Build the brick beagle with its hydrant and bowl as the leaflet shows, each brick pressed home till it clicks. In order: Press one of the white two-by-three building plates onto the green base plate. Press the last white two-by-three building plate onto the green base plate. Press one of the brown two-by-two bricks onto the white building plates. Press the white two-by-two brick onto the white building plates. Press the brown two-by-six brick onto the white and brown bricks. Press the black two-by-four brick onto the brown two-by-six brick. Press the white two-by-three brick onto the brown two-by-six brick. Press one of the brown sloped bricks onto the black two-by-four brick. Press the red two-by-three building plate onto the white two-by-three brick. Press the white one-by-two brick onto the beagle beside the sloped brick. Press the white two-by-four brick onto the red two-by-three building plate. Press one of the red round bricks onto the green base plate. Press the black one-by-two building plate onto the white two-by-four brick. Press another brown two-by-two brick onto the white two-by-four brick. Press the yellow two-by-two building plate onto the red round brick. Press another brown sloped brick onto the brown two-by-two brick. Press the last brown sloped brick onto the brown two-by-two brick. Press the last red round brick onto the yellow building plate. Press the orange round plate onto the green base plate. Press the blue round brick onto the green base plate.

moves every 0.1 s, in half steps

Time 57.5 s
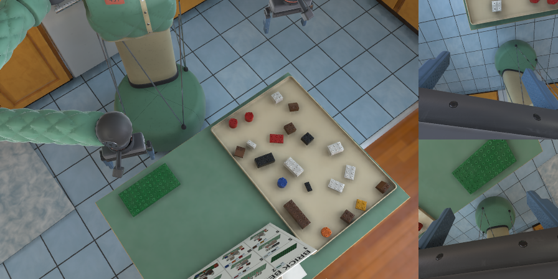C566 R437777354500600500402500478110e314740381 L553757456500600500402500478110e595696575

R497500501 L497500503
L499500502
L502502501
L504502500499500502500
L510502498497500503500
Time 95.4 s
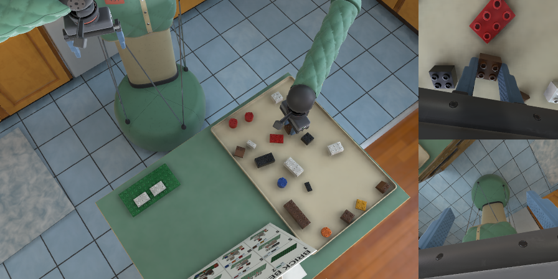C566 R422724414500600500402500478110e302702395 L564830403500600500456500590031e613752517

L482450496e498484484
L458448486500498500500e493484462
L432458471e490484439
L413472463500498500500e484490418
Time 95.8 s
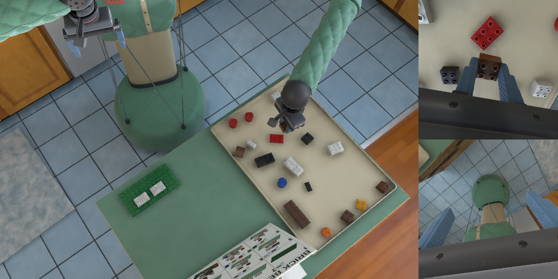C566 R422724414500600499402500478110e302702395 L556820399500600500455500589031e612748511

L402484460500496500500e478490407
L400494459500496500500e474490403
L400496459500496500500
L402496460500496500500
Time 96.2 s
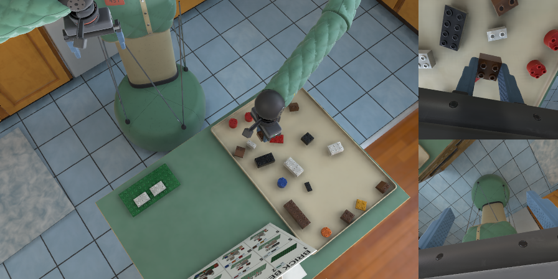C566 R422724414500600500402500478110e303703395 L535818390500600500452500588031e607746493

L398496458499496502500
L398498458499496502500e454492398
L398498458500496500500
L399496457498496499500
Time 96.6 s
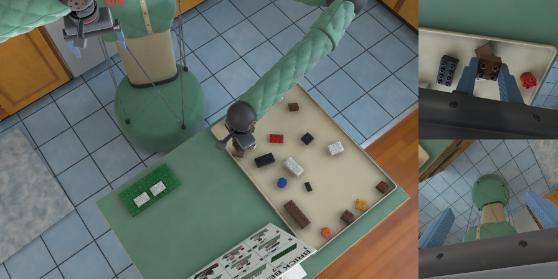C566 R422724414500600500402500478110e303703395 L514817380500600501450499586031e599745472

L398498458500496500500
L402498460500496500500e439498407
L400498459500494500500e436492409
L403496458
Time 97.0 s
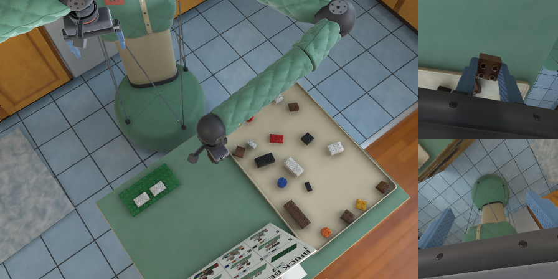C566 R422724414500600500402500478110e303702395 L493816371500600501446499584031e587744453

L398498458497496501500
L400496459497496501500
L401498457500496500500e420500420
L403500458500496500500e419498426
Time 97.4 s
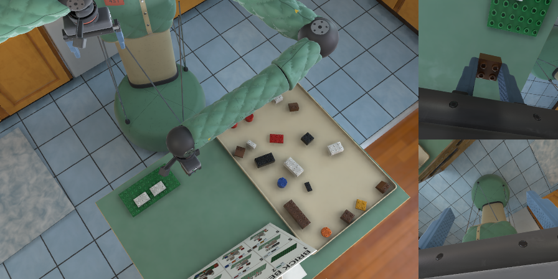C566 R422724414500600500402500478110e303702395 L472816361500600501444499583031e571744436

L405504462e419504431
L413514465497496501500e421512438
L427520472
L453538483
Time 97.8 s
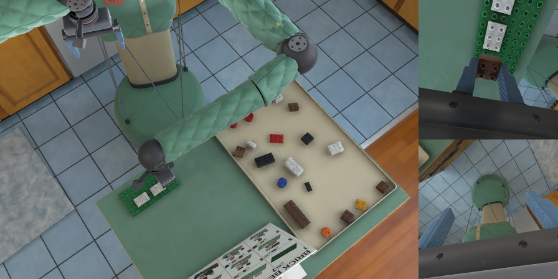C566 R422725414500600500402500478110e303702395 L453818353500600500442500581031e556745423

L474536490500500500500
L490534498
L499524502
L503514503
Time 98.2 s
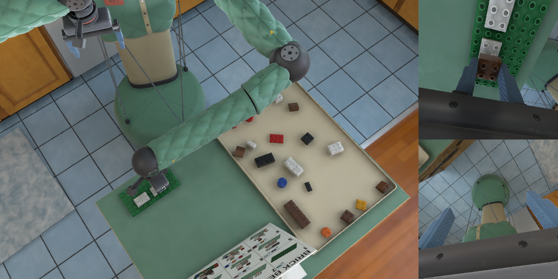C566 R422724414500600500402500478110e303702395 L449825351500600500442500581031e552749421

L502506501
hold
L501502503
hold
hold
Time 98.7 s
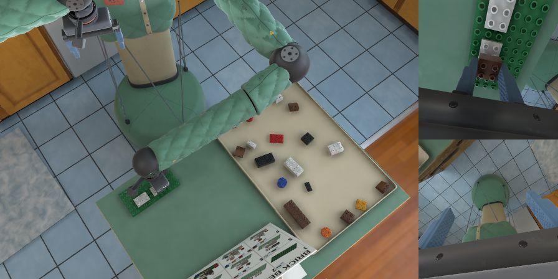C566 R422724414500600500402500478110e302702395 L449826351500600500442500581031e552750421

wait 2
L504500502
L505500504
L503500503
hold
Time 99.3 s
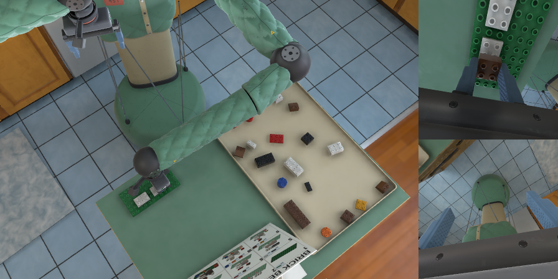C566 R422724414500600500402500478110e303702395 L450826351500600500442500581031e553750421

hold
L499502502
L498504499
L498506499
L499506502
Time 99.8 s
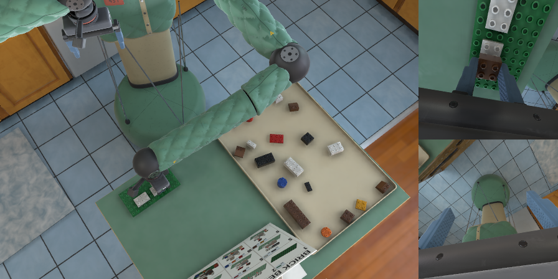C566 R422724414500600500402500478110e303702395 L449827351500600500442500581031e552750421

L501506503
L501504503
L501504503
L501506503
